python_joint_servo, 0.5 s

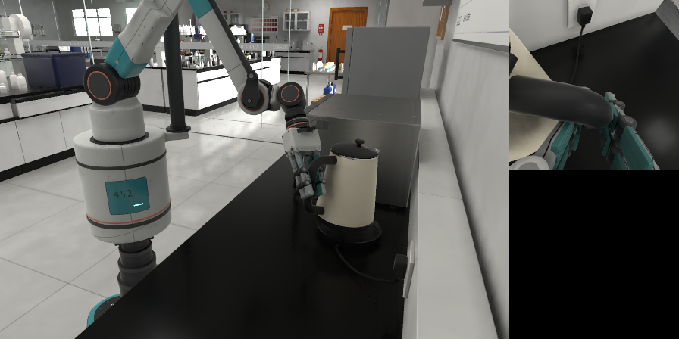R joints -51 41 149 -33 70 54, 546 436 176, 61 -6 -79, 3 -100 9, 22. Torso joints 187. Camera 1241 11 540, -87 34 -36, 36 93 0
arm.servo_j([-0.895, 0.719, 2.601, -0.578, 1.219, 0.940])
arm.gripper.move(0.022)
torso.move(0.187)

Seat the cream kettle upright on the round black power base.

arm.servo_j([-0.917, 0.741, 2.611, -0.537, 1.167, 0.920])
arm.gripper.move(0.000)
